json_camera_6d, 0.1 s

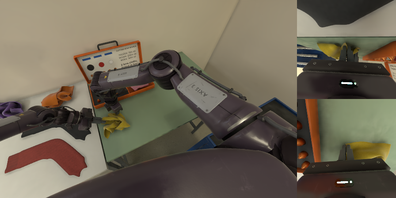R -197 82 709, 0 58 82, 67 60 -42, 3. L -264 129 666, 71 24 66, -25 -79 56, 2. Base. Head -16 54. Camera 640, 0 -58 -81
{"right": {"position": [-0.197, 0.082, 0.709], "rotation": [0.738, -0.549, 0.391, 0.674, 0.604, -0.425], "gripper": 0.003}, "left": {"position": [-0.264, 0.129, 0.666], "rotation": [-0.654, 0.565, 0.502, -0.248, -0.788, 0.564], "gripper": 0.002}, "base": [0.000, 0.000, 0.000], "head": [-0.278, 0.949]}

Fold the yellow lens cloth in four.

{"right": {"position": [-0.195, 0.076, 0.701], "rotation": [0.744, -0.544, 0.387, 0.668, 0.608, -0.430], "gripper": 0.006}, "left": {"position": [-0.263, 0.123, 0.659], "rotation": [-0.671, 0.565, 0.480, -0.256, -0.784, 0.565], "gripper": 0.000}, "base": [0.000, 0.000, 0.000], "head": [-0.280, 0.949]}
